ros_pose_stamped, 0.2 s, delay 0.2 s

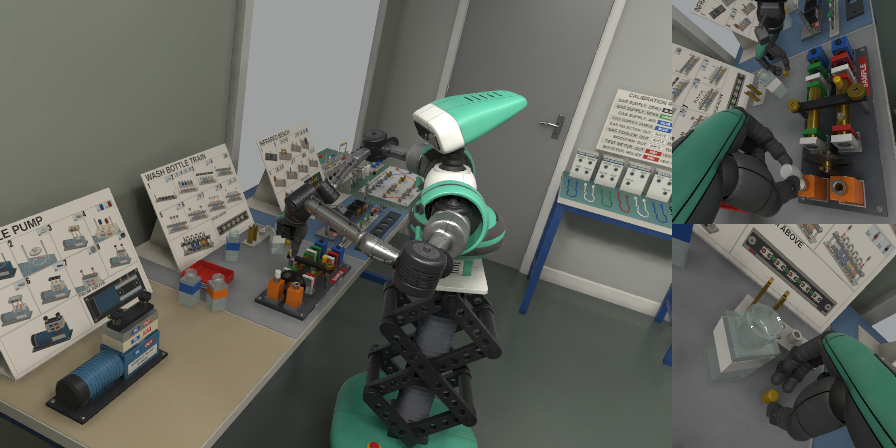R 504 -118 32, 0 -1 -100, 96 -27 1, 17, tips 15 31 124, 24 63 125, 6 63 126, -10 40 66, -21 39 60. L 432 242 181, 1 0 -100, -25 97 0, 4, tips 15 -33 123, 16 -59 125, 7 -45 63, -10 -43 55, -22 -42 51. Base. Camera 255 1543 882, 5 -91 -42, -98 -14 17
right_pose: {position: {x: 0.5041, y: -0.1178, z: 0.0323}, orientation: {x: 0.797, y: 0.603, z: -0.001, w: 0.005}}
right_gripper: {position: 0.0170}
right_thumb: {thumb_x: 0.0150, thumb_y: 0.0308, thumb_z: 0.1241}
right_index: {index_x: 0.0239, index_y: 0.0631, index_z: 0.1254}
right_middle: {middle_x: 0.0063, middle_y: 0.0626, middle_z: 0.1256}
right_ring: {ring_x: -0.0098, ring_y: 0.0399, ring_z: 0.0661}
right_little: {little_x: -0.0210, little_y: 0.0392, little_z: 0.0597}
left_pose: {position: {x: 0.4316, y: 0.2422, z: 0.1808}, orientation: {x: -0.128, y: 0.992, z: 0.000, w: 0.004}}
left_gripper: {position: 0.0036}
left_thumb: {thumb_x: 0.0154, thumb_y: -0.0334, thumb_z: 0.1232}
left_index: {index_x: 0.0158, index_y: -0.0587, index_z: 0.1247}
left_middle: {middle_x: 0.0066, middle_y: -0.0452, middle_z: 0.0628}
left_ring: {ring_x: -0.0102, ring_y: -0.0434, ring_z: 0.0555}
left_little: {little_x: -0.0220, little_y: -0.0419, little_z: 0.0507}
base: {forward: 0.0000, left: 0.0000, turn_left: 0.000}

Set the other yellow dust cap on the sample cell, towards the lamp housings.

right_pose: {position: {x: 0.5043, y: -0.1173, z: 0.0217}, orientation: {x: 0.797, y: 0.603, z: 0.000, w: 0.001}}
right_gripper: {position: 0.0171}
right_thumb: {thumb_x: 0.0152, thumb_y: 0.0314, thumb_z: 0.1242}
right_ring: {ring_x: -0.0099, ring_y: 0.0401, ring_z: 0.0657}
right_little: {little_x: -0.0208, little_y: 0.0392, little_z: 0.0597}
left_pose: {position: {x: 0.4318, y: 0.2425, z: 0.1806}, orientation: {x: -0.128, y: 0.992, z: 0.000, w: 0.004}}
left_gripper: {position: 0.0000}
left_thumb: {thumb_x: 0.0162, thumb_y: -0.0470, thumb_z: 0.1190}
left_index: {index_x: 0.0177, index_y: -0.0450, index_z: 0.1196}
left_middle: {middle_x: 0.0066, middle_y: -0.0452, middle_z: 0.0627}
left_ring: {ring_x: -0.0103, ring_y: -0.0437, ring_z: 0.0552}
left_little: {little_x: -0.0214, little_y: -0.0411, little_z: 0.0510}
